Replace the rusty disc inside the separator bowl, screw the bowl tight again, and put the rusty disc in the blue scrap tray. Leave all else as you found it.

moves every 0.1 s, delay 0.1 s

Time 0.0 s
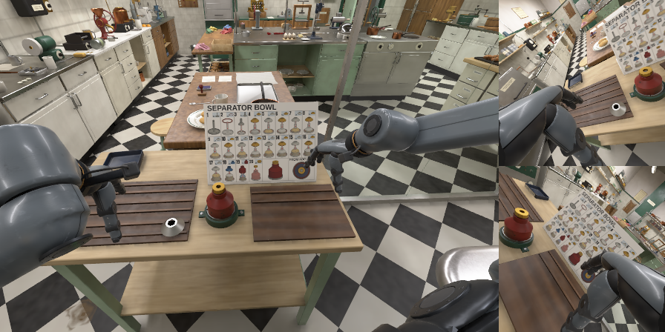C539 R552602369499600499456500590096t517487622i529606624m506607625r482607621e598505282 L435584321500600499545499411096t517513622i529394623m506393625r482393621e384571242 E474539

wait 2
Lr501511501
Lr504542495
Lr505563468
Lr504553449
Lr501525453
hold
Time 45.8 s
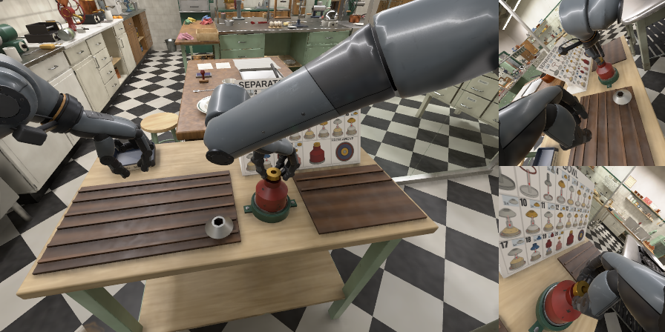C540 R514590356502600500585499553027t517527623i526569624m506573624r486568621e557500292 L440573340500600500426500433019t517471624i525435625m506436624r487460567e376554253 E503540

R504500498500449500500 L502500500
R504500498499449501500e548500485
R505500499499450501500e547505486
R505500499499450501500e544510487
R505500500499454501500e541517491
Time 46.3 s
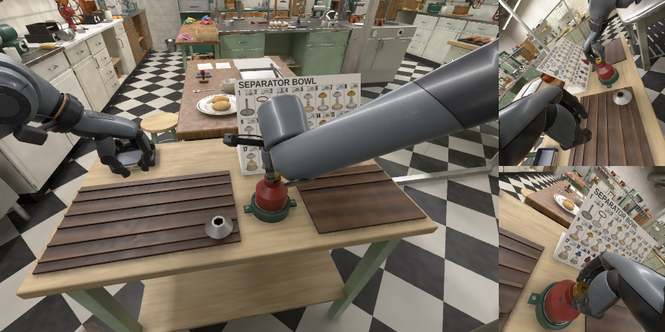C540 R514590354502600499505501600027t517527623i525568624m506572625r486566620e580498285 L440573340500600500426500433019t517471624i525435625m506436624r487460567e376554253 E503540

R506501501499459501500e531517494
R506500502500463501500e521514497
R505501502500466500500e518517501
R505501503499468500500e519527507 L500500500
R505501503499468500500e522539512
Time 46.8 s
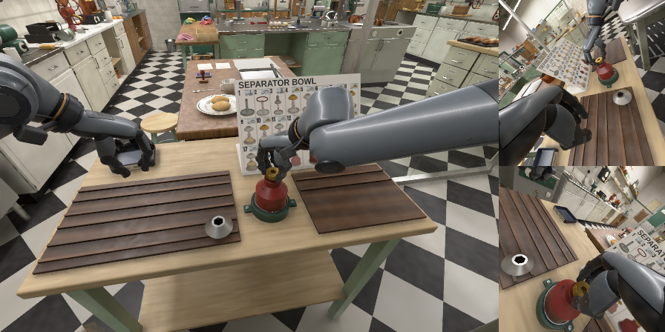C540 R515590354502600500433501574027t517527623i525569624m506572625r486566620e595506283 L440573340500600500426500433019t517471624i525435625m506436624r487460567e376554254 E503540

R505501504499465500500e520549516
R504501504498462500500e511552520
R504502504498458500500 L500500501
R504502504498453500500
R503502504498450500500
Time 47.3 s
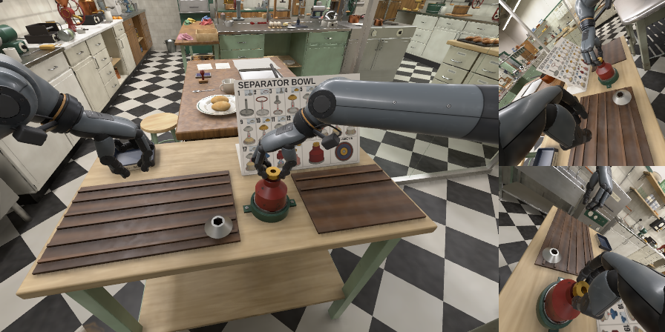C540 R516590354502600500401502514027t517527623i526569624m506572625r486566620e602529292 L440573340500600500426500433019t517471624i525435625m506436624r487460567e376554253 E503540

R502502504498449500500e462522531
R501502504498448500500e454513528
R500501504499449500500e450511526
R500501504499449499500e447504520
R499501504499449499500e446501515
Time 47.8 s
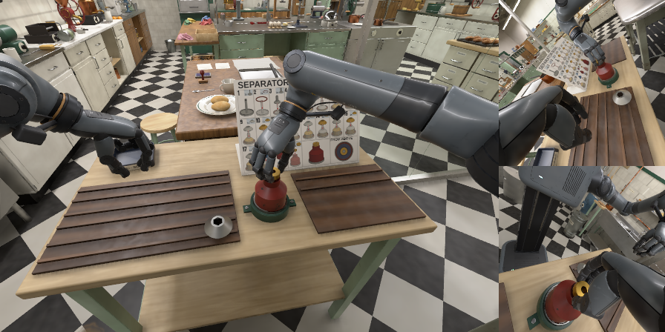C540 R516590355500600500432500426027t517527623i526569624m506573625r486566620e582539306 L440573340500600500426500433019t517471624i525435625m506436624r487460567e376554253 E503540

R498501503499451499500e451500509
R497502502499454499500e453484503
R497501501500457499500e455467497
R497501501500461499500e462471494
R497501500500465499500e474480494
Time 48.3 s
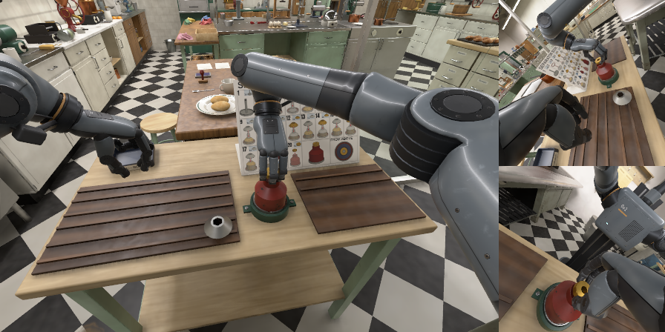C540 R516590356501600499515499401027t517527623i526569624m506573625r486566620e557532309 L440573340500600500426500433019t517471624i525435625m506436624r487460567e376554253 E503540

R498500500500473500500
R498500499500483500500e494492497
R498500499500492500500
hold
hold
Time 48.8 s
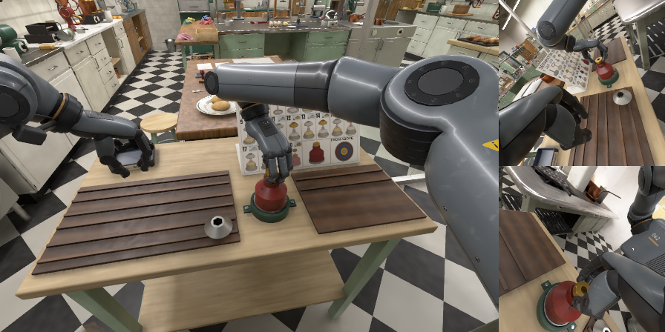C540 R516590356501600500554499416027t517527623i526569624m506573625r486566620e550526307 L440573340500600500426500433019t517471624i525435625m506436624r487460567e376554253 E503540

Rt504532488i498481494m500485495
R499500499500502500500t502515496i499491498m500493498
R499500499500507500500t500499500i500501500m500500501
R499500499500512500500m500501500r500501500
R500500499500520500500t500499500i500501500m500502500r500502500
R500500499500530500500t500499500i500501500m500502500r500503500
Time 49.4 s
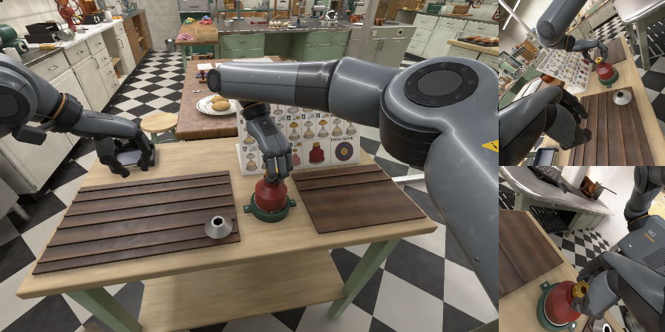C540 R516589356501600500547499412031t517525623i526571625m506574625r486566620e550527307 L440573340500600500426500433019t517471624i525435625m506436624r487460567e376554253 E503540

R501500499500540500500t500497500i500503500m500504500r500505500e513499500
R501500499500547500500t500491500i501507500m500506500r499509500
R502500499500551500500i501508500m500503499e545503499
R502500498500551500500t500495500i500505500m500500499e560511496
R504500499501552500500i500499500m500497499r500502500e564513491 L502500500
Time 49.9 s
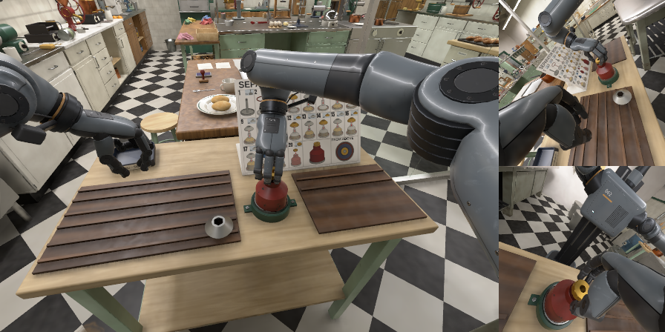C540 R516590356502600500473500404045t517518623i526578625m506580625r485575621e563527307 L440573340500600500426500433019t517471624i525435625m506436624r487460567e376554253 E503540

R503499499501551500500m500498500e560508483
R501499498501551501500
R499499498501552501500
R499499498501551500500
R500500498501550500500e525472470
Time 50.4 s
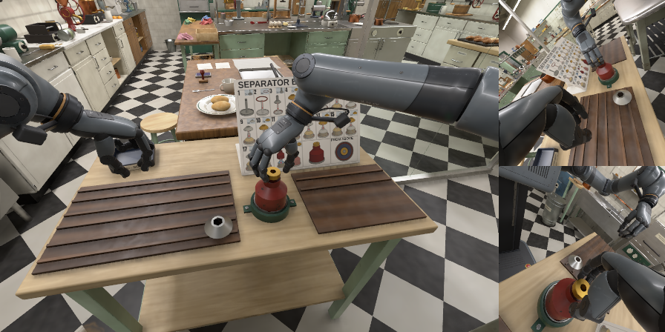C540 R516590355502600499405502469045t517516623i526577625m506577624r485577621e592528298 L440573340500600500426500433019t517471624i525435625m506436624r487460567e376554253 E503540

R499500498501546501500
R498499498501543501500e502463476 L499500499
R498500499501538500500
R498500499501531500500e480459484
R499500499501526500500
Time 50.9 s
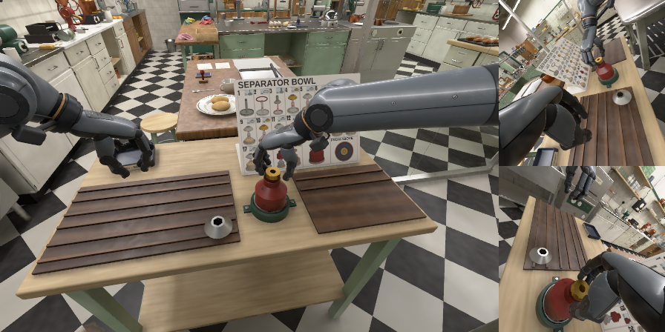C540 R516589355502600498414502551044t517516623i526577625m506577624r485577621e596510285 L440573339500600500426500433019t517471624i525435625m506436624r487460567e376554253 E503540

R500500500501526500500
R501500499501526500500e476476490
R500500499501527499500e497497498
R500501500501529500500e510511506 L501499501
R500500502501530501500e510516511
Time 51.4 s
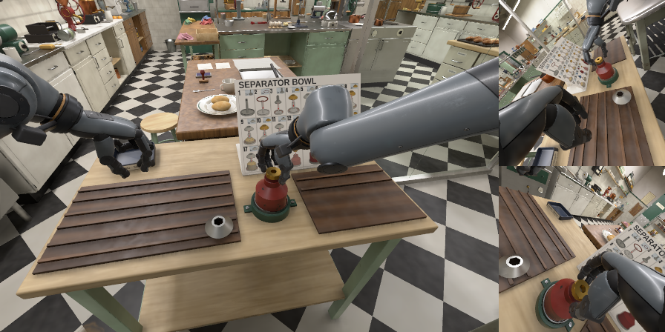C540 R516589354502600499448502586044t517516623i526577625m506577624r485577621e586496280 L440573339500600500426500433019t517471624i525435625m506436624r487460567e376554253 E503540

R500500502501537500500e497511513
R498500501500546500500
R496499500501550500500 L498500499
R497499501501551499500e452492515
R499500501500551499500
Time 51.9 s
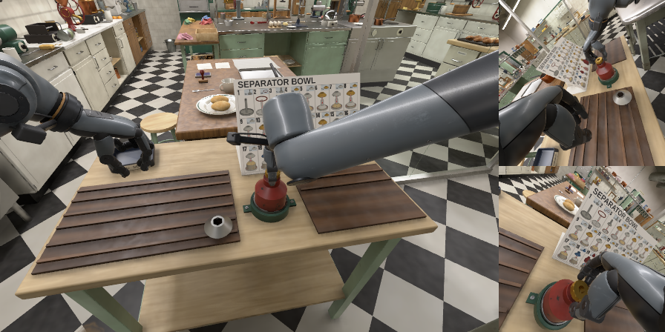C540 R515589355501600499522500598044t517516623i526577625m506577624r485577621e579499287 L440573340500600500426500433019t517471624i525435625m506436624r487460567e376553253 E503540

R499500501500552499500e451503514
R500501501500551499500
R499500501500551499500
R500500500500551500500e460515512 L501500500
R500501500500550500500 L501500500
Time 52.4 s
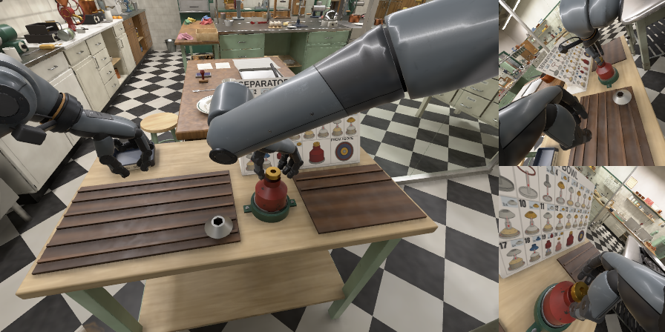C540 R515589356501600500593499537044t517516623i526577625m506577624r485577621e556503295 L440573340500600500426500433019t517471624i525435625m506436624r487460567e376554253 E503540

R500500500500546500500
R500501500499539500500e482520509
R501500500499529500500
R500500500500519500500
R500500500500510500500
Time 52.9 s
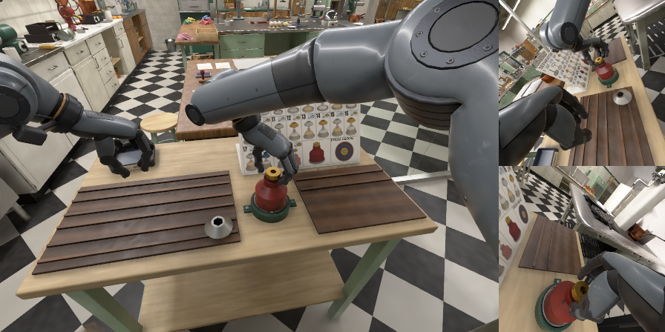C540 R515589356501600499592498460044t517516623i526577625m506577624r485577621e543512299 L440573339500600500426500433019t517471624i525435625m506436624r487460567e376554253 E503540

R499500500
hold
R500500500500500500500
Rt500502500i500498500m500498500r500498500
R500500500500499500500t500507500i499492500m500492500r501493500
R500500499500498500500t500512500i499488500m500488500r501489500
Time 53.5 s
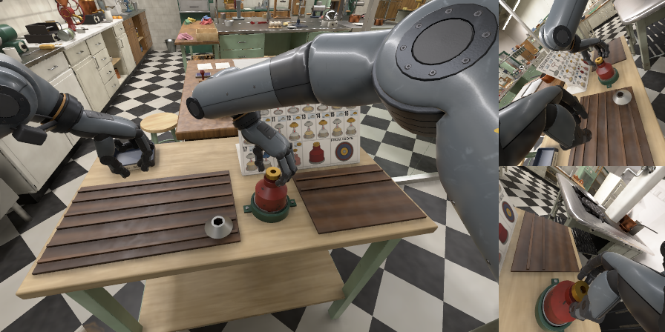C540 R515590356502600499588498452044t517516623i526577625m506577624r485576621e542514300 L440573340500600500426500433019t517471624i525435625m506436624r487460567e376554253 E503540

R500500499500494500500t500502500i500499500m500499500r500495500
R499500500500489501500t501511498i500495499m500499499
R499500500500481501500t503526492i499488496m500495497
R499500500500472500500t504537485i498479493m500489496
R500499500500462500500t503530489i499481494m500490497e513479489
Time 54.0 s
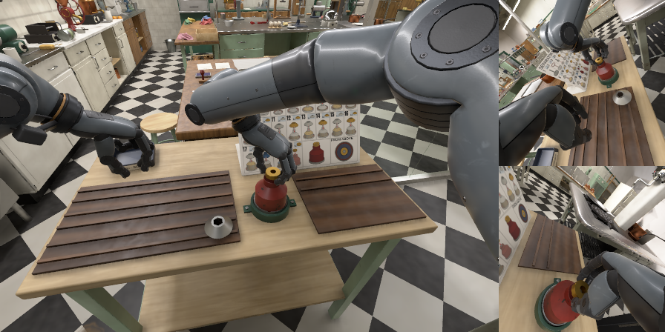C540 R515590356501600499595499469030t517525623i526571625m506573624r485569621e544511299 L440573340500600500426500433019t517471624i525435625m506436624r487460567e376554253 E503540

R500499499500454500500i498480494m500487497r500496500
R500499498500450500500t505532488i498478493m500485496
R501499498499449501500t506536485i498476492m500484495e533479484
R502499499499450501500
R502499498500450501500m500485495
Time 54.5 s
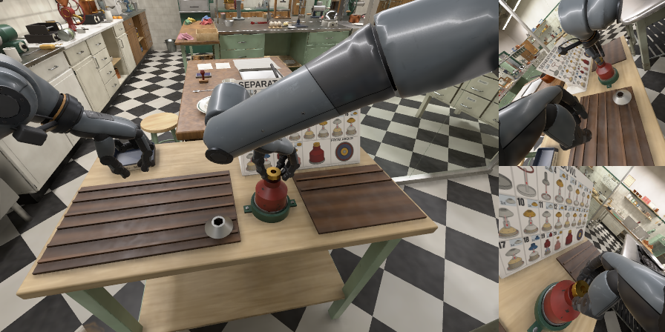C540 R515590355501600499586499552028t516526623i526570624m506572625r486566621e556500292 L440573340500600500426500433019t517471624i525435625m506436624r487460567e376554253 E503540

R502500498500449501500t505537484e546494485
R502500499499449501500
R503500499499449501500e547506486
R503500499500450501500
R503500499500456501500
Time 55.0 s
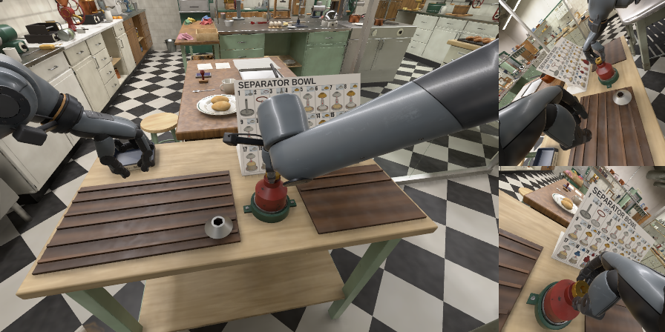C540 R515590354502600499506501600028t516526623i526570624m506572625r486565621e580498285 L440573340500600500426500433019t517471624i525435625m506436624r487460567e376554253 E503540

R504500500499461501500e521506491
R504500500499464500500
R503500501499468500500e511508499
R503500501499471501500e520523506
R503500501499471500500e526536511
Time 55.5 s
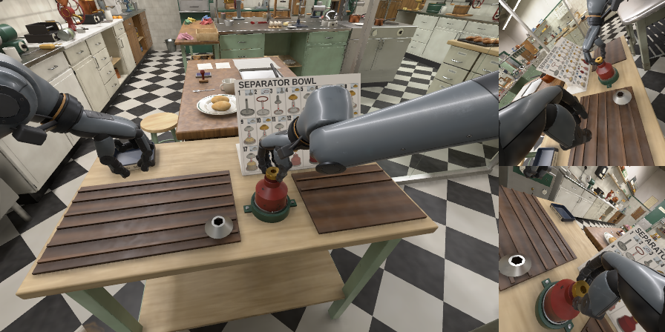C540 R515589354502600500436501577028t515526623i526570624m506572625r486565621e592502282 L440573340500600500426500433019t517471624i525435625m506436624r487460567e376554253 E503540

R503501502499469500500e524546515
R503501502499465500500t507537484e519552517
R504501502499461500500e508549520
R503501503498456500500
R503501503498451500500
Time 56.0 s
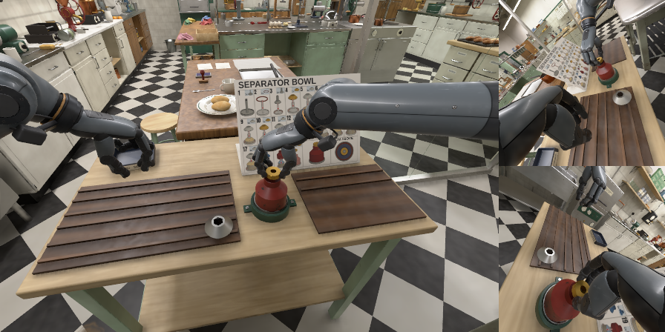C540 R516589354501600500403501524028t516526623i526570624m506572625r486565621e602525290 L440573340500600500426500433019t517471624i525435625m506436624r487460567e376554253 E503540

R503501502499450500500
R502501503499449499500e460518529
R502501503499449499500
R501501502499449499500e449508524
R501501502499449499500e447500518
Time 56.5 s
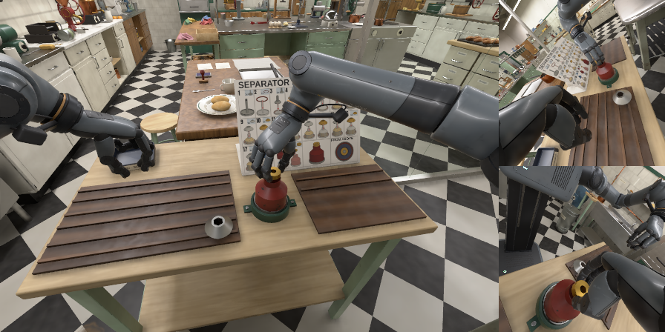C540 R516589355500600500424500435028t516527623i526570624m506572625r486565621e586538304 L440573340500600500426500433019t517471624i525435625m506436624r487460567e376554253 E503540

R501501502499450498500
R499501502499453498500e452496507
R499501501499455499500e453477501
R499501501500458499500e457467495
R499501501500462499500e466474493
